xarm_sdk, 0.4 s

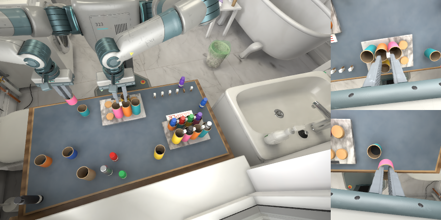R 399 -271 112, 0 0 -100, -18 -98 0, 12. L 504 -46 165, 0 0 -100, -5 -100 0, 24. Base. Camera 901 -47 778, -42 24 -88, 32 94 11
right.set_servo_cartesian([398.8, -271.5, 112.1, 180.0, 0.3, -10.3])
right.set_gripper_position(81)
left.set_servo_cartesian([504.2, -46.4, 165.4, -179.9, 0.0, -2.8])
left.set_gripper_position(158)
base.move(0.0, 0.0, 0.0)

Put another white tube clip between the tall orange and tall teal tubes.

right.set_servo_cartesian([413.5, -172.1, 144.7, 180.0, 0.2, -10.3])
right.set_gripper_position(113)
left.set_servo_cartesian([488.1, 43.8, 163.1, -179.9, 0.1, -2.9])
left.set_gripper_position(132)
